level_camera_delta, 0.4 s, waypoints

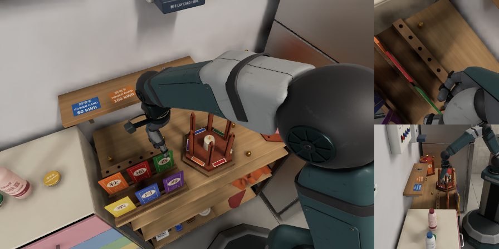R -76 565 316, 33 80 -51, -43 60 67, 13, tips 16 41 124, 23 69 99, 5 70 104. Base. Camera 730, -1 80 60, 100 1 0

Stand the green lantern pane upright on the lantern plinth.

R500518500500495500501t500500500i500500500m500500500 B500500500
